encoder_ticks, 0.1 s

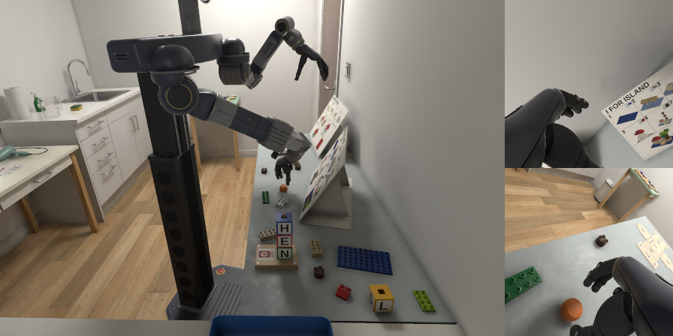R joints -31 60 -97 42 114 -47 -76, 264 255 59, 0 0 -100, -66 75 0, 56, tips 15 11 124, 24 82 125, 6 82 125, -10 40 66, -21 39 60. L joints 93 80 -43 113 88 -101 13, 355 402 481, 0 0 -100, -100 0 0, 96, tips 15 12 123, 21 -106 124, 4 -106 125, -13 -107 122, -28 -104 102. Torso joints 679. Base. Camera 528 -925 688, -30 86 -42, 95 30 -6
1696,2736,944,2529,3347,1509,1178,56,15,11,124,24,82,125,6,82,125,-10,40,66,-21,39,60,3108,2958,1559,3330,3050,894,2200,96,15,12,123,21,-106,124,4,-106,125,-13,-107,122,-28,-104,102,679,0,0,2048

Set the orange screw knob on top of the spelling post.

1684,2720,955,2503,3349,1510,1157,43,15,19,124,24,78,125,6,79,125,-10,40,66,-21,39,60,3108,2958,1559,3330,3050,894,2200,96,15,12,123,21,-106,124,4,-106,125,-13,-107,122,-28,-104,102,679,0,0,2048
